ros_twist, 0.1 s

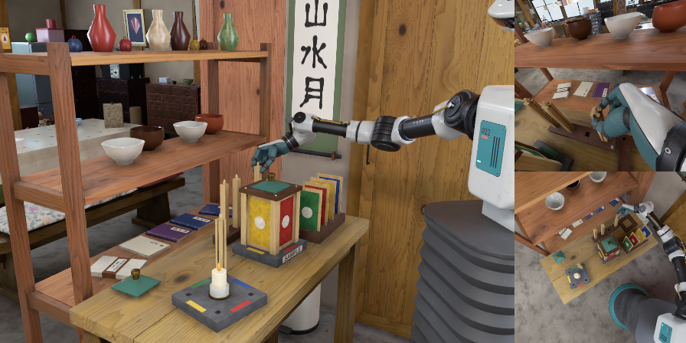R 482 -676 199, 46 54 -71, 77 -64 0, 5, tips 15 33 124, 17 62 125, 7 44 66, -9 40 59, -21 39 53. Base. Camera 708 882 640, -13 -95 -27, -99 14 1

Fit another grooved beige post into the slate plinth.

twist: {linear: {x: 0.011, y: 0.019, z: 0.218}, angular: {x: -0.01, y: 0.05, z: 0.00}}
gripper: {position: 0.000}
thumb: {thumb_x: 0.000, thumb_y: 0.000, thumb_z: 0.000}
index: {index_x: 0.000, index_y: 0.000, index_z: 0.000}
middle: {middle_x: 0.000, middle_y: 0.000, middle_z: 0.000}
ring: {ring_x: 0.000, ring_y: 0.000, ring_z: 0.000}
little: {little_x: 0.000, little_y: 0.000, little_z: 0.000}
cmd_vel: {linear: {x: 0.000, y: 0.000}, angular: {z: 0.00}}
